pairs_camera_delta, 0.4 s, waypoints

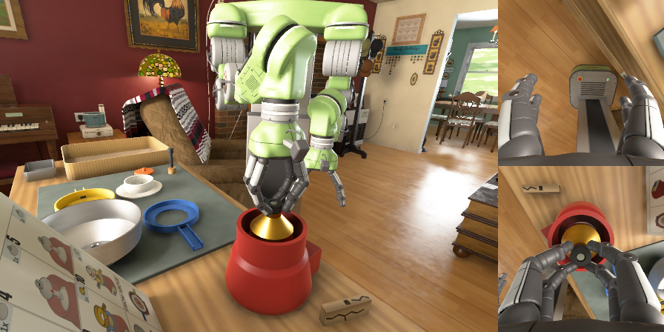R 44 66 458, -3 94 34, -95 7 -30, 19, tips 19 -18 146, 18 17 147, -18 12 147, -18 -14 146. L 187 89 720, -4 94 34, -99 -8 11, 126, tips 18 74 147, 18 -74 147, -18 -74 147, -18 74 147. Base. Camera 395, 4 -94 -34

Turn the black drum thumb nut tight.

R: position x=+0 y=+2 z=+0 rotation rx=-1.4 ry=+41.0 rz=+14.9 grip=-19 thumb thumb_x=+0 thumb_y=+15 thumb_z=-6 index index_x=+0 index_y=-22 index_z=-10 middle middle_x=+0 middle_y=-20 middle_z=-11 ring ring_x=+0 ring_y=+22 ring_z=-10 | L: position x=+0 y=+0 z=+0 | base forward=+0 left=+0 turn_left=+0.0
